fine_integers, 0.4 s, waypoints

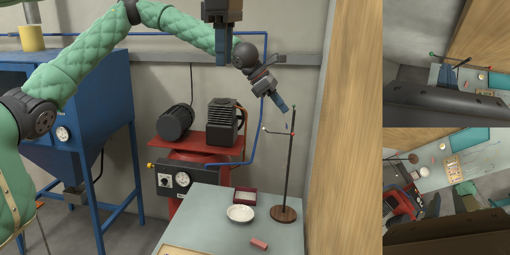R 691 219 1371, 0 0 -100, -9 -100 0, 28. L 820 538 1172, 64 -4 -77, -5 -100 1, 0. Camera 821 -388 1461, -30 88 -37, 95 31 -3
69103,21926,137086,31381,-1348,-51,2800,82047,53775,117168,29321,-701,10616,0

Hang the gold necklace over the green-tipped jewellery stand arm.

69029,21944,137064,31377,-1340,-55,2800,78035,53738,111950,27289,-2498,13350,0
